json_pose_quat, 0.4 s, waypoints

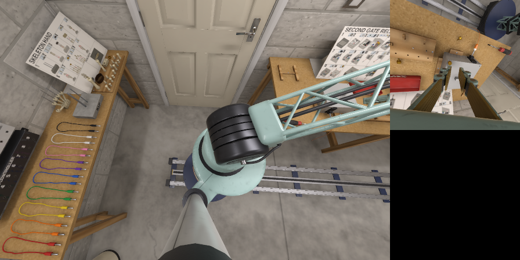R -363 -821 966, 49 5 -87, 55 76 36, 26. Base. Head -45 69. Camera 19 170 1627, 26 -26 -93, -71 -71 0
{"arm": {"position": [-0.363, -0.821, 0.966], "rotation": [0.231, 0.330, 0.908, 0.111], "gripper": 0.026}, "base": [0.000, 0.000, 0.000], "head": [-0.787, 1.199]}

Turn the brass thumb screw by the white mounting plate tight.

{"arm": {"position": [-0.362, -0.822, 0.963], "rotation": [0.182, 0.158, 0.968, 0.066]}}
